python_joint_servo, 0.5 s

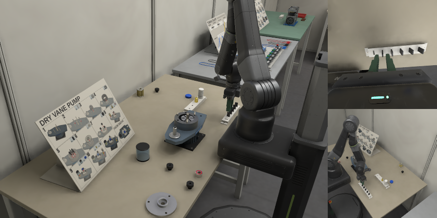R joints 40 40 125 0 16 -40, 239 -232 65, 0 0 -100, 0 -100 0, 20. Torso joints 525. Base. Camera -133 1116 799, 43 -76 -48, -87 -50 1
arm.servo_j([0.690, 0.691, 2.174, 0.008, 0.276, -0.695])
arm.gripper.move(0.020)
torso.move(0.525)
base.move(0.000, 0.000, 0.000)

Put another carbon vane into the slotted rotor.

arm.servo_j([0.691, 0.755, 2.174, 0.011, 0.214, -0.700])
